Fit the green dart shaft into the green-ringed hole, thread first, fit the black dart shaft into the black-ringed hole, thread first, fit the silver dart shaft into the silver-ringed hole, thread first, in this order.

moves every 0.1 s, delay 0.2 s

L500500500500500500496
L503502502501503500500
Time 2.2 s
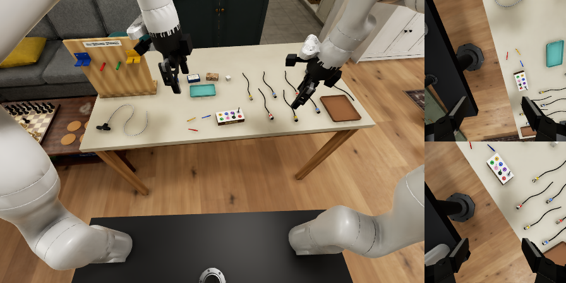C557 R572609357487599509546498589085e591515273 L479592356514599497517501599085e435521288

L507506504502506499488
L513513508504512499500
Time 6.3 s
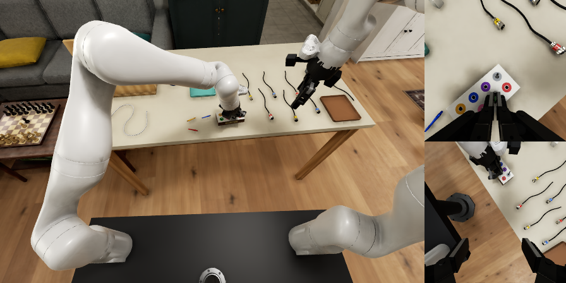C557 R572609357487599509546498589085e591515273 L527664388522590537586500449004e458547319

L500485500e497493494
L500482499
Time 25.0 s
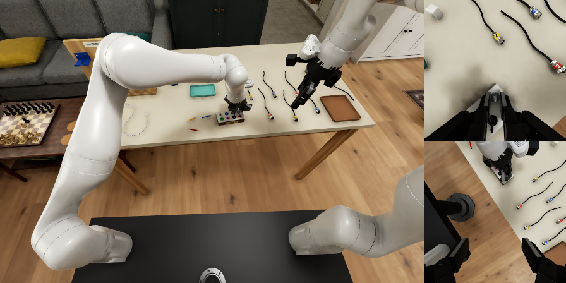C557 R572609357487599509546498589085e591515273 L534660396521590537587500451016e461553323

L498462496500500500540
L496459493500500500540
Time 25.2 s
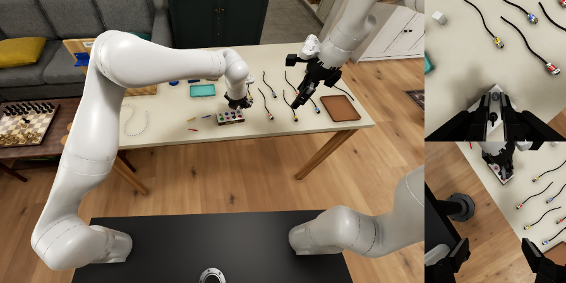C557 R572609357487599509546498589085e591515273 L533655396521591537587500451016e459550322

L494462490500500500540
L496471490500500500540
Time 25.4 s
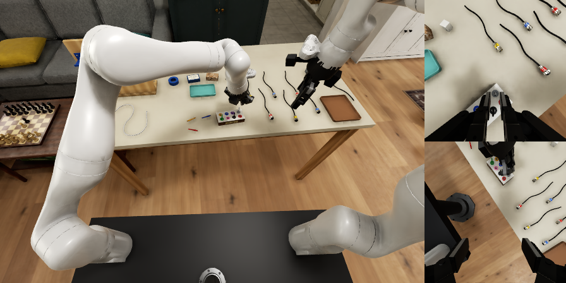C557 R572609357487599509546498589085e591515273 L533646395521590538587500452025e457546319

L497483494500500501540
L498494498
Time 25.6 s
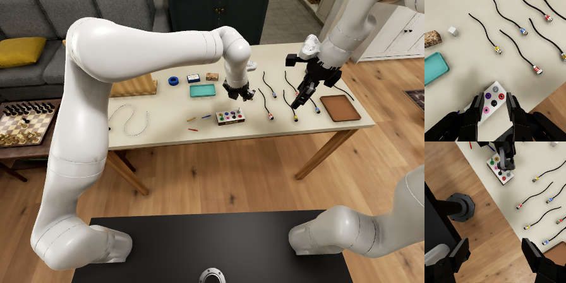C557 R572609357487599509546498589085e591515273 L532638392521590538587500451053e455542316

hold
hold
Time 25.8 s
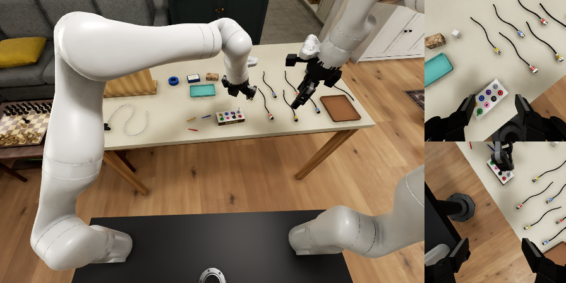C557 R572609357487599509546498589085e591515273 L531635392520590538587501451081e454542315

L500501500
hold
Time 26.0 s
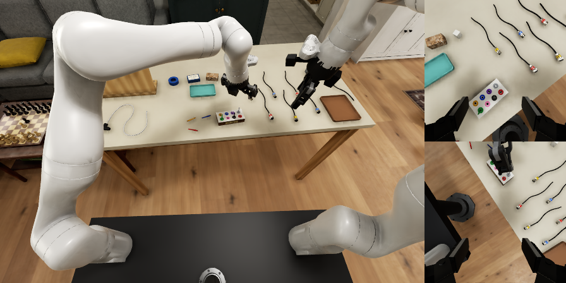C557 R572609357487599509546498589085e591515273 L531635391521590538587500451085e454542315

hold
hold
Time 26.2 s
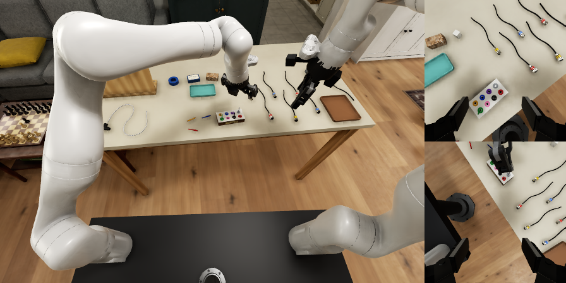C557 R572609357487599509546498589085e591515273 L531635391520590538587501451085e454542315

hold
hold
